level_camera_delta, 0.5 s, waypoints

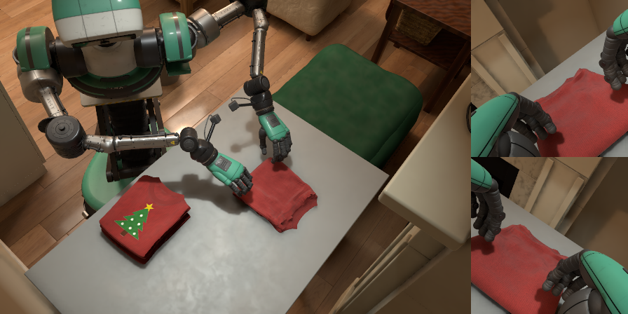R 71 1113 665, 29 96 3, 82 -24 -52, 33, tips 15 23 124, 21 70 125, 4 73 125, -12 73 121, -28 75 109. L 167 1111 762, 2 96 -30, -59 25 77, 34, tips 15 -22 124, 21 -71 125, 4 -72 125, -12 -73 122, -28 -74 109. Base. Camera 1952, 4 83 56, 100 -5 0

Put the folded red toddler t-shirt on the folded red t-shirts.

R501524499500500500502t500498500i500502501m500500500r500500500l500499500 L501524499500500500502t500501501i500499500m500499501r500499500l500499500 B500500500
